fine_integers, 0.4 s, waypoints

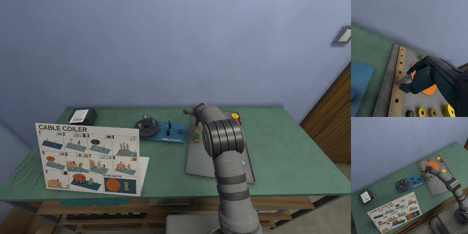R 639 8 64, 10 14 -99, 82 -57 0, 17, tips 13 19 105, 13 60 106, 5 36 62. Base. Camera 23 157 675, 74 -1 -68, -2 -100 0
63878,828,6382,-27041,-14182,-2313,1728,1301,1856,10452,1336,6045,10567,503,3644,6203,0,0,0

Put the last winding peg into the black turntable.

63863,829,6018,-27002,-14276,-2314,1422,1301,2156,10452,1336,5645,10567,571,3601,6092,-40,-31,-8
